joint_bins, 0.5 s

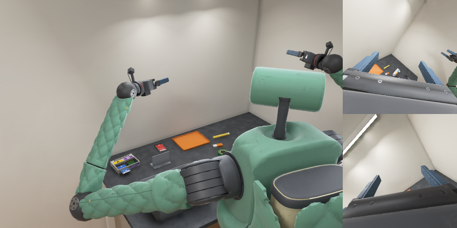R joints 13 71 28 136 57 -62 -118, 613 -483 653, 99 11 -10, 5 -90 -43, 110. L joints 45 45 -16 121 -97 52 15, 753 195 562, 57 -82 -10, -75 -57 34, 110. Torso joints 714. Base. Camera -660 577 1150, 84 -27 -46, -31 -95 -2

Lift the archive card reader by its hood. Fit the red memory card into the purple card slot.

146 154 76 131 109 143 159 243 123 131 126 120 142 133 102 236 128 128 128 128
